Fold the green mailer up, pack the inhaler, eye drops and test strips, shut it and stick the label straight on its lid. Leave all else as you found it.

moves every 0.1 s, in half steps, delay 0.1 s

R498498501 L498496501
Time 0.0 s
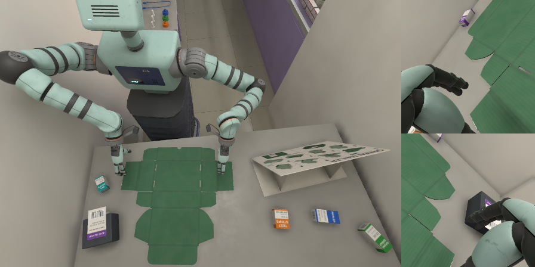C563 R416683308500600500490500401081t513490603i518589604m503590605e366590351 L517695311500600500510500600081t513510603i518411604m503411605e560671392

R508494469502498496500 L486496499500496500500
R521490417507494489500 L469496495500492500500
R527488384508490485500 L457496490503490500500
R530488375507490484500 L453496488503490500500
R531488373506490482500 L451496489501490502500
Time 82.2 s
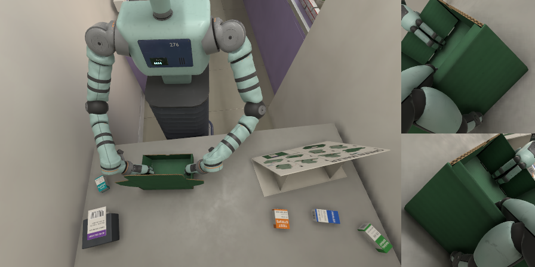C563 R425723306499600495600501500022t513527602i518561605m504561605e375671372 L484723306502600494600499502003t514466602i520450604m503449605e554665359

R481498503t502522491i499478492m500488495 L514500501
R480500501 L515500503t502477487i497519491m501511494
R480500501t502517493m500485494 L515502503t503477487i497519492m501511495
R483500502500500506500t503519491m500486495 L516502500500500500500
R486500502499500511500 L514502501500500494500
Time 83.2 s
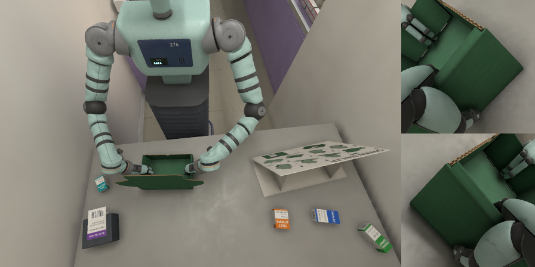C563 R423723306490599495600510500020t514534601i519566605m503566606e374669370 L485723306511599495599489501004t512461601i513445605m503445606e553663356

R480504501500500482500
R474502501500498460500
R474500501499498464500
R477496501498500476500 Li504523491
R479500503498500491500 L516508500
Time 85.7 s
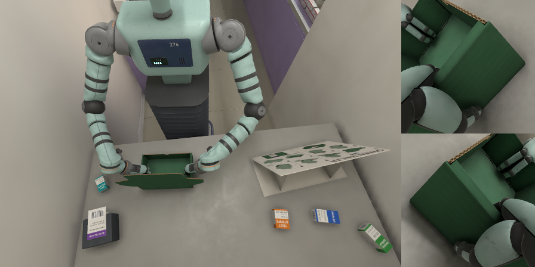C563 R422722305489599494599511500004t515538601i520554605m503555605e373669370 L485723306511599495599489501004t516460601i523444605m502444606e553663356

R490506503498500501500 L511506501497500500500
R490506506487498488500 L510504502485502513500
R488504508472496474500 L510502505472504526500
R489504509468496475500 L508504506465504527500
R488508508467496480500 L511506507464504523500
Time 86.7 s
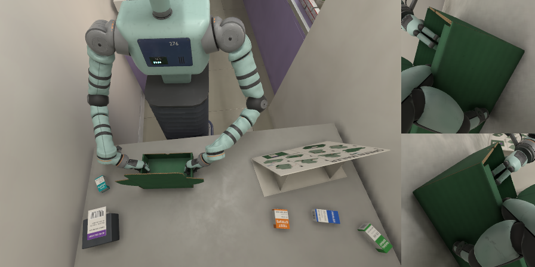C563 R423721306512593466599488503003t516537601i521552605m504553605e372675384 L483722305494593463600505495003t521467602i522451604m503451604e558670369

hold
R500500494
L501498504489504509500
Lt498473485i495515493
hold
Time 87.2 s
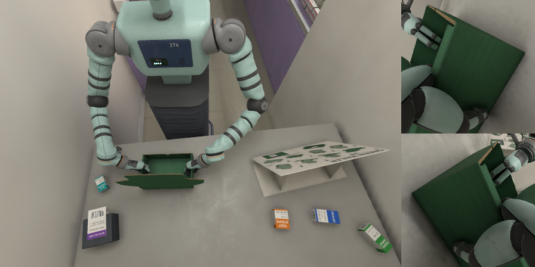C563 R423721305511594469599489502003t516537602i521552605m504553605e371675384 L484722304497594466600502497003t520466602i522451604m503451604e559669368

L501502502
hold
hold
hold
R498508501 L503508500
R498514501 L503514500
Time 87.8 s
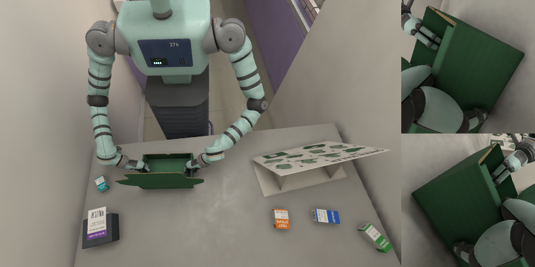C563 R423721306511594468599489502003t516537602i521552605m504553605e371675384 L484721305496594465600503496003t520467603i517451604m503451604e559669368

R496518501 L503518500
R496522501 L506522500
R496522501
hold
R496522501
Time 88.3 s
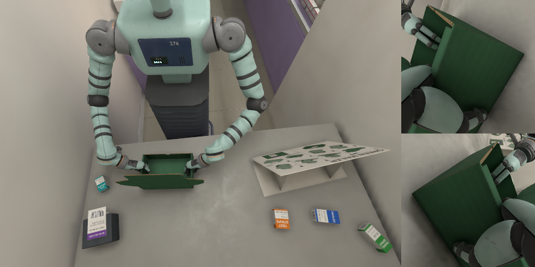C563 R423721306512594469599488502003t515537602i521552605m504553605e372674383 L484722305496594466600503497003t519467603i516451604m503451604e558669367

hold
Rt501518490i497483493m500491496 Lt499479490i500512495m501506497
R496524501t500506497i498494498m500497499 L504524499t499493497i500504498m500502499
R497526500t500499500i500501500m500501500 Lt500501500i500499500m500499500
Rt500499500i500501500m500501500 L504526499t500501500i500498500
R497526500t500499500i501502500m500502500 Lt500501500i500498500m500498500
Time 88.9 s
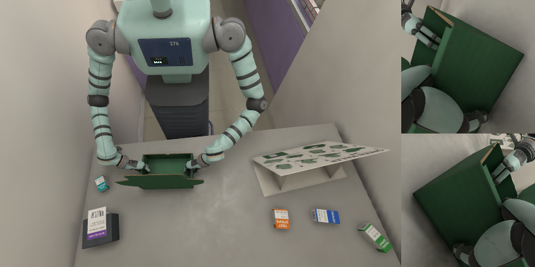C563 R423722306512594469599488502007t515535602i520553606m504554606e372674383 L483722305496594466600503497006t519469603i516450604m503450604e558669367

Rt500498500i500502500m500502500 Lt500501499i500497500m500497500
Rt500492501i500505500m500505500 L504522499t499506500i500494501m500494501
R497526500t499487502i498505500 L504522499t496509501i501493502m500494501
Rt498489502i498503500m499502500 Lt494510501i501495501m500495501
Ri498501500 Lt495506501
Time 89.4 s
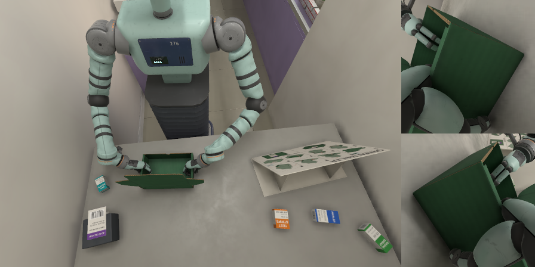C563 R423722306512594469599488502021t515526603i520559606m504559606e372675383 L483723305495594466600504497021t517477604i517443605m503444605e557669367

Rt499496501i498500500 Lt497502500i501499500
hold
Lt500499500m500499500
R496522498t499499500i500501500m500501500 L506518498t500501500i500499500m500498500
R497510500494496502500 L505504503495502510500
R497494503493496504500 L507488508497500515500
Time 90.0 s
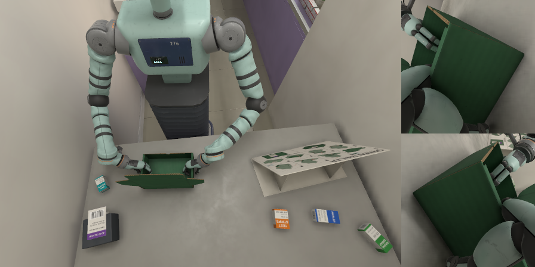C563 R423722306511594469599489502027t513520604i518559606m503559606e372675383 L483723305494594466600505496027t513480604i518441605m503441605e558670368

R498478501497498505500t500499500 L504472507502498511500
R501462502507500505500 L501456504507498505500
R504448502519500507500 L497446503519500497500
R503444500529500509500 L497442500530500492500
R500440497530502511500 L499438496532498491500
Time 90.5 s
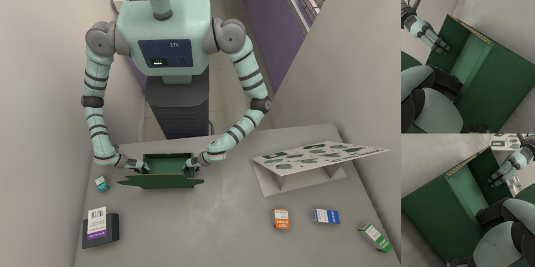C563 R423713306506597478600495502028t513519604i518560606m503560606e368671380 L483713306493597477600507499028t513481604i518441605m503440605e561666366

R499438496528502511500 L500438494528498492500
R493448498516500507500 L507448499516500494500
R489462502 L514462504
R490478503 L511478504
hold
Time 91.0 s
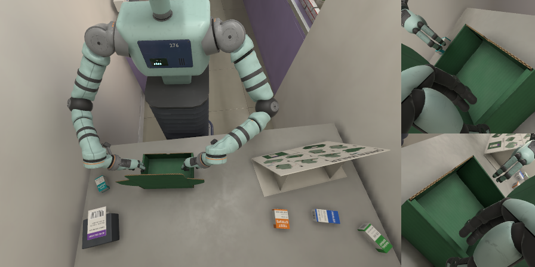C563 R421700305499600494600501501028t513519604i518560606m503560606e363661368 L485700306498600493600502501028t513481604i518441605m503440605e563656355

hold
hold
hold
L500498503
R515482503t500495500i500505500m500505500 L510478502500496503500e507500508
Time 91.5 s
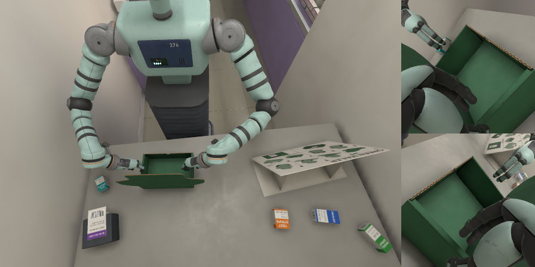C563 R421700305499600494600501501028t513519604i518560606m503560606e363660368 L485700306498600493600502501028t513481604i518441605m503440605e563655355

R542452503497502503500t500489500i500510500m500511500e513492478 L527444501501488507500
R568434502494502505500t500484500i500515500m500515500e523488465 L551432501499480511500
R588432504491502508500t500482500i500517500m500517500e531486453 L579442501500470516500
R589428508484504509500t500486500i500514500m500514500e531482453 L597452499501464520500
R573418514475506511500e523478459 L599456499501464520500
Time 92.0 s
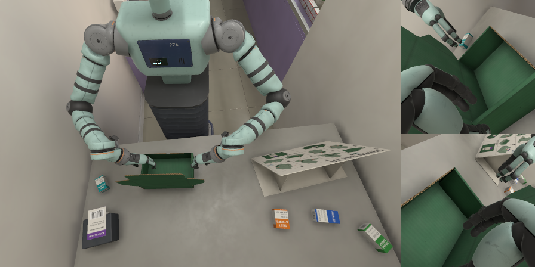C563 R439684306493599486600507498067t513500605i518580606m503579606e368656359 L501685305488599491596514523028t513481604i518441605m503440605e578650366

R552410518469506510500i500503499e515472466 L597456499500464518500
R533404520465506509500e507466468 L592458497500462518500
R523400520464506507500e507460465 L570468498502472514500
R523400517467508505500e513454460 L533484501501486507500
R526398512471508503500e521444453
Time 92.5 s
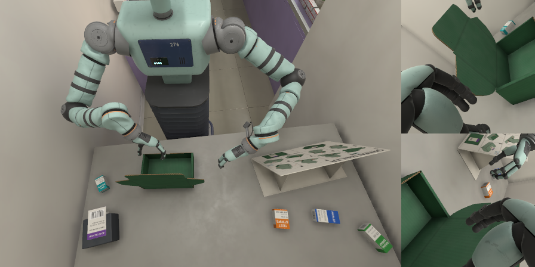C563 R449657309483588456598513488074t513496605i518583605m503583606e371646349 L521676305477596487584527547028t513481604i518441605m503440605e590644381

R528400511473508502500e527438451
R522424510479508500500
R508464506489504499500
hold
R497498503
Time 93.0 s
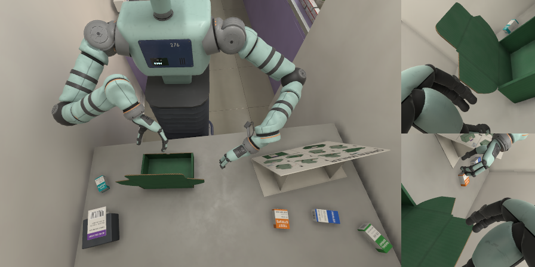C563 R454642310480580444598512481074t513496605i518583605m503583606e376636341 L521677304477596487584527548028t513481604i518441605m503440605e590644381

hold
hold
L498498501
R497498503 L496498501
hold
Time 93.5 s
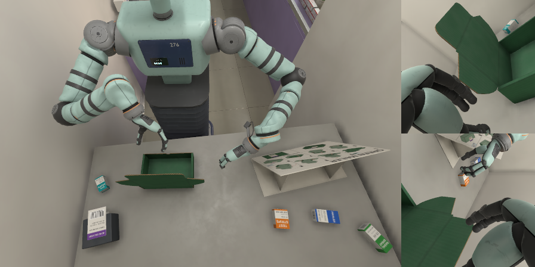C563 R454642310480580444598512482074t513496605i518583605m503583606e376636341 L521677304477596487584527548028t513481604i518441605m503440605e590644381

hold
hold
L500498503 B500501503
B500503512
B499507524
B497510537
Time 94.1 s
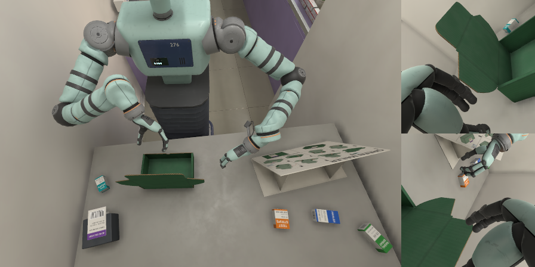C563 R455642310481580444598511483074t513496605i518583605m503583606e377636340 L523677305477596487583526549028t513481604i518441605m503440605e591644383

B496513549
B496516558
B495518565
B495520571
B495521574
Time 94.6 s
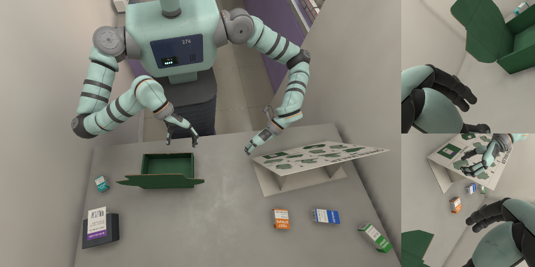C563 R484642312492580441599511502074t513496605i518583605m503583606e401636326 L551677320480596482572526564028t513481604i518441605m503440605e602644410

B494520574
B494519572
R494496505500500500500 B495519568
B496517561
B496515553
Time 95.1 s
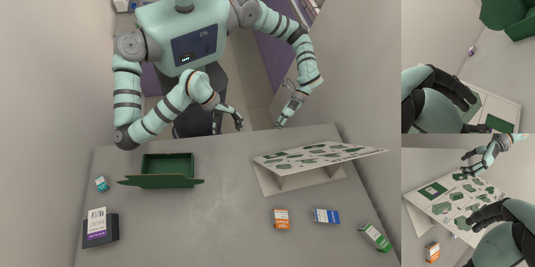C563 R522642325508580441595512530074t513496605i518583605m503583606e438636315 L584677351486596478552527581028t513481604i518441605m503440605e609644451

B497512543
B498508531
B499505518
B500502508
B502501509
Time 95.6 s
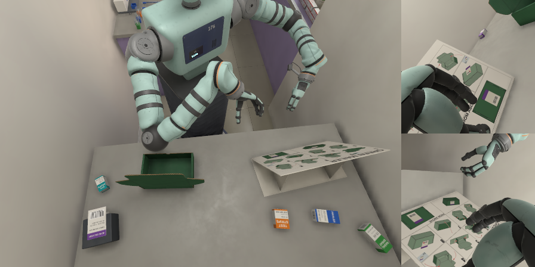C563 R540642336517580443589512543074t513496605i518583605m503583606e458636313 L598677371489596476539527588028t513481604i518441605m503440605e608644473

B505502520
R500498500 B508504533
B511505545
B514507555
B516508563
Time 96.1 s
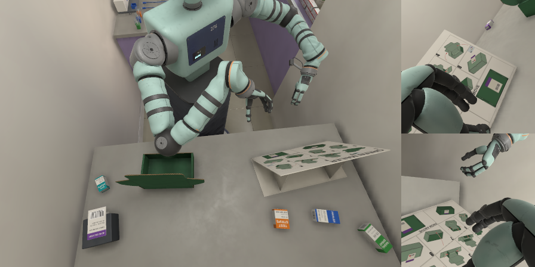C563 R551642339523580445585512552074t513496605i518583605m503583606e473636309 L605677380492596475530526592028t513481604i518441605m503440605e606644482

B518509569
B518509572
B518509574
B518510574
B518509571
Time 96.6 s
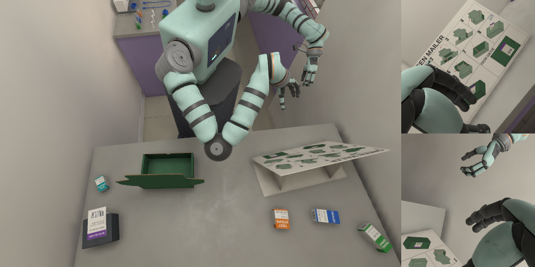C563 R582642354536580453568512572074t513496605i518583605m503583606e514636305 L624677408498596474505526596028t513481604i518441605m503440605e596644507

B517508566
B515507558
B512506549
B509505538
B506504526
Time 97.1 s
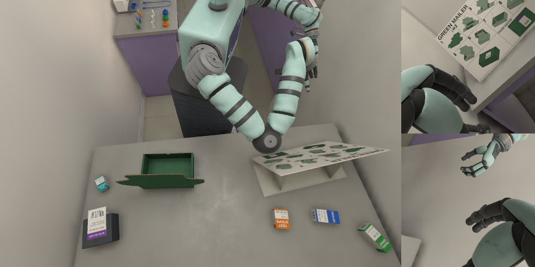C563 R607642376547581463548512587074t513496605i518583605m503583606e555636312 L634677438505596474481527594028t513481604i518441605m503440605e581644529

B503502513
hold
hold
hold
hold
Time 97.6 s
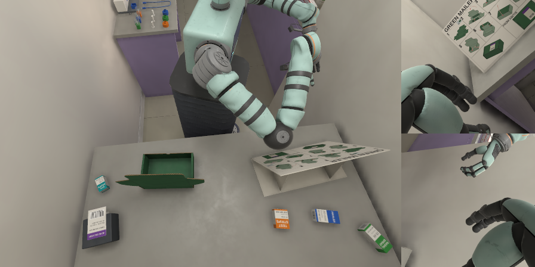C563 R609642380548580465545512589074t513496605i518583605m503583606e558636313 L634677443506596474477527594028t513481604i518441605m503440605e579644530

L500498500
hold
hold
hold
R497496490
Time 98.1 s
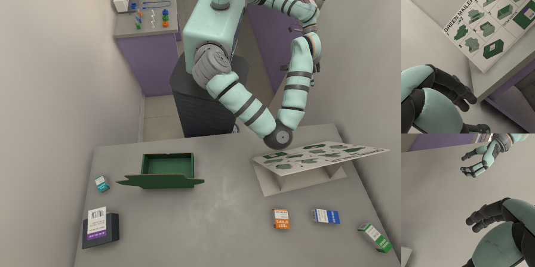C563 R610642380548580465545512589074t513496605i518583605m503583606e558636313 L634677443506596474477527594028t513481604i518441605m503440605e580644530

R497496444500496500500
R497498398499492498500e422518440
R496498375500490497500e405524439
R497496371500490497500e406514446
R499496372499490498500e414508455
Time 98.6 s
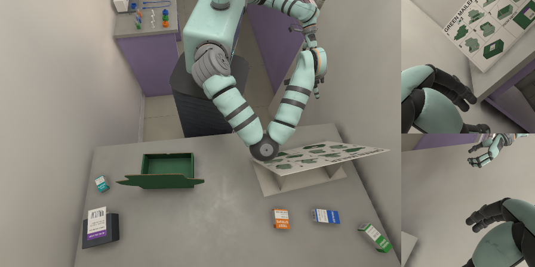C563 R609642362551580468540511591074t513496605i518583605m503583606e544639302 L634677443506596474477527594028t513481604i518441605m503440605e579644530

R498496375499492498500e422504467
R498496375499492498500e432502476
R500496374496492498500e446500483
R500498374496492498500e460498487
R498496375499492498500e472494489
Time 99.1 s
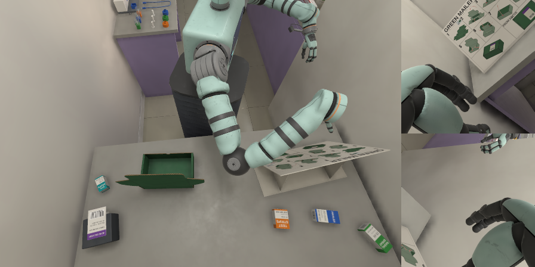C563 R610641327555579473531511594074t513496605i518583605m503583606e523640294 L634677443506596474477527594028t513481604i518441605m503440605e579644530

R497496374499492498500e485490492
R499498372497490500500e498486494
R500496374497490500500
R500496377497492500500
R500496377496492498500
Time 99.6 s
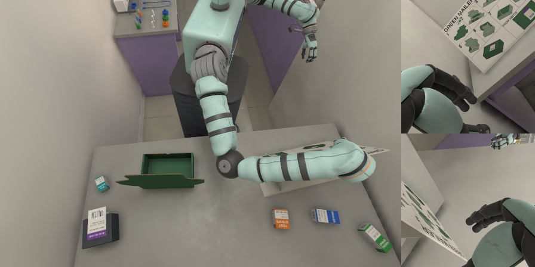C563 R609641291558578478522511597074t513496605i518583605m503583606e519636291 L634677443506596474477526594028t513481604i518441605m503440605e580644530

R500496377496492498500
R499496382497492500500
R499496398497492500500
R500496445
R500496487
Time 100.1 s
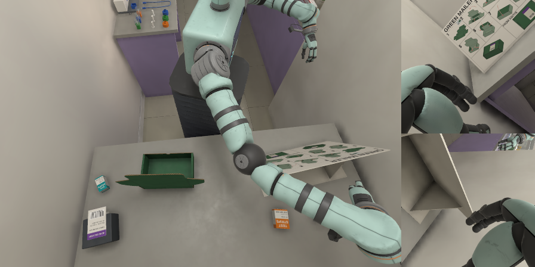C563 R610641258562577483514511598074t513496605i518583605m503583606e533622291 L634677442506596474477526594028t513481604i518441605m503440605e580644530

hold
hold
hold
hold
R500498506
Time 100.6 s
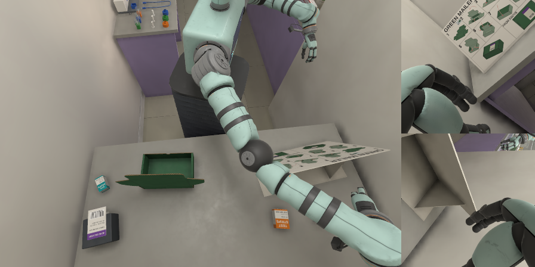C563 R609640256561577482514512598074t513496605i518583605m503583606e535620292 L634677443506596474477526594028t513481604i518441605m503440605e579644530

R500496506
hold
R498496504
hold
hold
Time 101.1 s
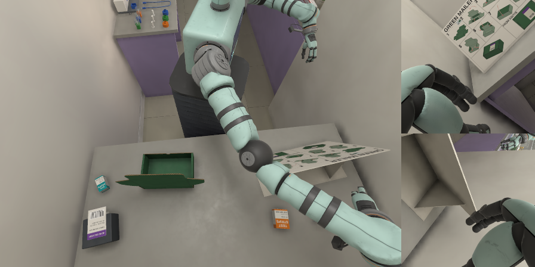C563 R610640257561577482514512598074t513496605i518583605m503583606e535621292 L634677443506596474477526594028t513481604i518441605m503440605e579644530

R497500503 L498500501
R498506501e507510502 L498506501e503506500
R498516501e508522501 L498516501e507510502
R498526501e504532499 L498526501e508520503
R498532501e502540496 L498532501e508528503
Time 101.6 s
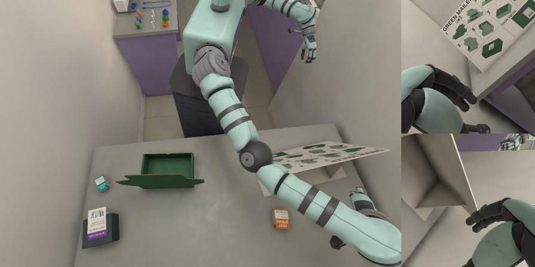C563 R610644257561577482514512598074t513496605i518583605m503583606e535625292 L634680443506596474477526594028t513481604i518441605m503440605e580647531

R498538501e502548496 L498538501e507534502
R498546501e502552496 L498546501e507538502
R497544503501500502500e500550494 L498544501e507538502
R497540503e500550494 L498540501500500500500e507538502
R498536501e500548494 L498538501e508536503
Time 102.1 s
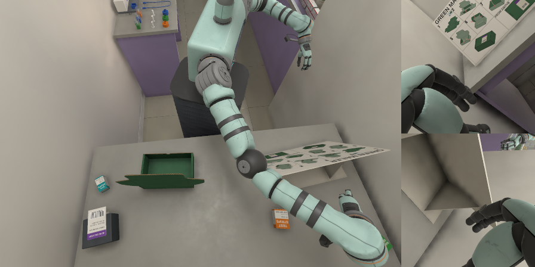C563 R610655257560578482514512598074t513496605i518583605m503583606e535637291 L634692443506596474477526594028t513481604i518441605m503440605e581655532

R498540501e499550493 L498540501e508536503
R500542503e499552493 L498542501e508538503
R498540501e499552493 L498542501500500503500e508538503
R498538501e499550493 L498540501e508538503
R497536503e499548493 L498536501500500500500e508536503
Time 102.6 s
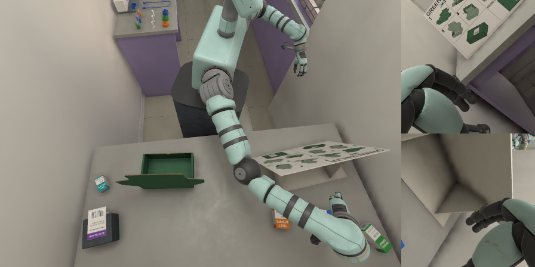C563 R610668257560578482514512598074t513496605i518583605m503583606e534651288 L634704443505597475477526594028t513481604i518441605m503440605e583665533

R497536503e499546493 L498536501e508534503
R498534501e501544492 L498534501e508534503
R498536501e501546492 L498538501e508536503
R498540501e499548493 L498542501e508536503
R498538501e499544493 L498538501e508534503
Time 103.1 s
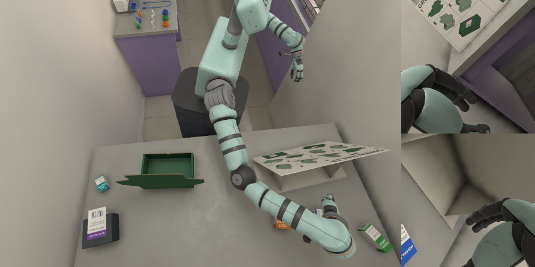C563 R610679257560578482514512598074t513496605i518583605m503583606e532665286 L634715443505597475477526594028t513481604i518441605m503440605e585674534

R497534503e501542492 L498532501e510532502
R497532503e501542492 L497532503e511530504
R498534501e499542490 L498536501e511532504
R498536501e499544490 L498536501e511532504
R498536501e501546492 L498538501e511532504
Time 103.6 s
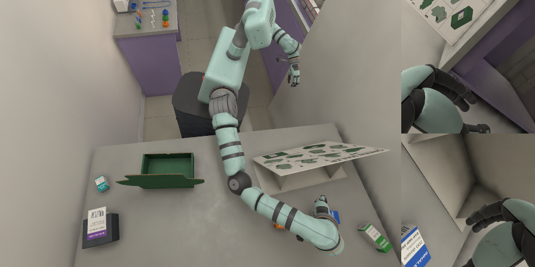C563 R610690257560578482514512598074t513496605i518583605m503583606e531677283 L634726443505597475477526594028t513481604i518441605m503440605e587683535

R497536503e501546492 L497538500e513530502
R497534503e498542491 L498536501e513530502
R497534503e499540490 L498534501e511528504
R497534503e501542492 L498534501e513526502
R496530501e501538492 L498530501e511522504
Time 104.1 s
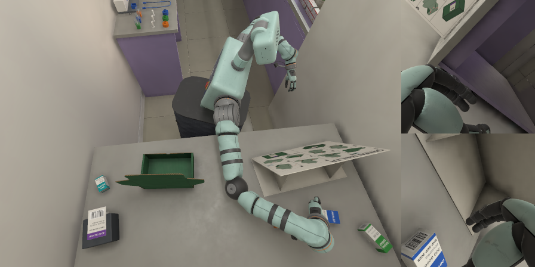C563 R610701257560578482514512598074t513496605i518583605m503583606e529689281 L634737443505597475477526594028t513481604i518441605m503440605e590690537

R496522501e499534490 L497524503499500498500e511518504
R497514503e501528492 L497518503e510512502
R497506503499500498500e500516494 Le508506501
R496496501
hold
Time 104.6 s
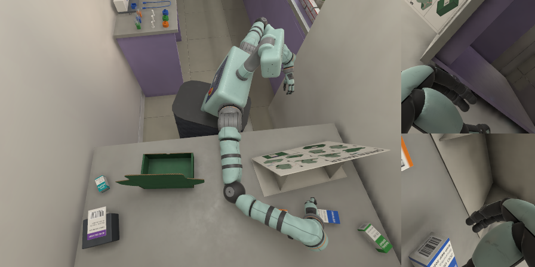C563 R610707257560578482514512598074t513496605i518583605m503583606e528697279 L634743442506597474477526594028t513481604i518441605m503440605e592693538

hold
L498500501
hold
R504504502500498500500
R524520503502496499500
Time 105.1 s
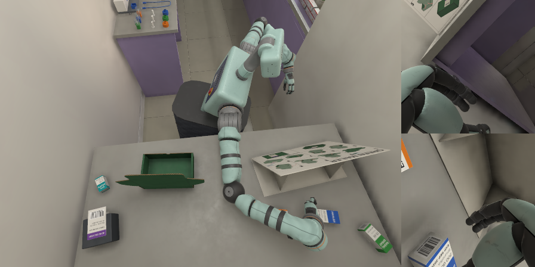C563 R610706257561577482514512598074t513496605i518583605m503583606e528696279 L634743442506596474477526594028t513481604i518441605m503440605e592693538

R542536503502494499500
R545540501
R540538497
R530536495
R523532496
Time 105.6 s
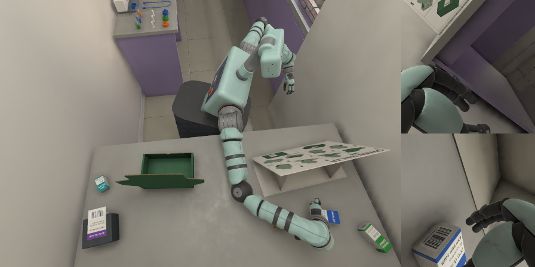C563 R620715256562577485511511599074t513496605i518583605m503583606e538701280 L634743442506596474477526594028t513481604i518441605m503440605e592693538

R517524496
R513518497
R507508499
hold
hold
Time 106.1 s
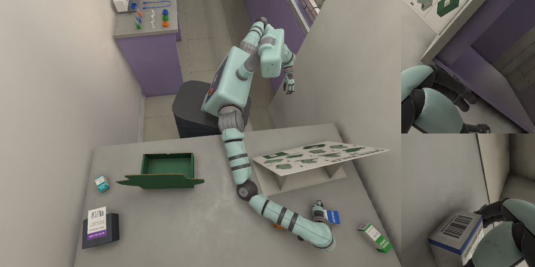C563 R625722255562577485511511599074t513496605i518583605m503583606e543704281 L634743442506596474477526594028t513481604i518441605m503440605e592693538

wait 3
R497498500
hold
hold
Ri500498500
Rt500505500i500494500m500496499
hold
Ri500494500m500496500
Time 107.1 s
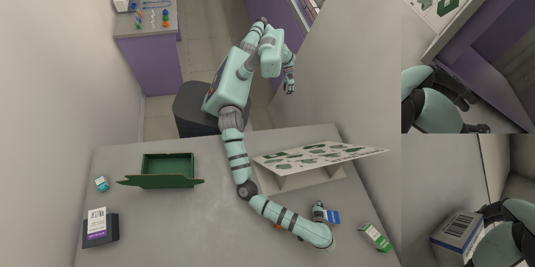C563 R625722255562577484511512599072t513497605i518580605m503582606e543704281 L634743442506596474477526594028t513481604i518441605m503440605e592693538

Rt500504500i500494500m500495500
Rt500504500i500494500m500495500
Rt500504500i500494500m500495500
Rt500504500i500494500m500495500
Rt500504500i500494500m500495500
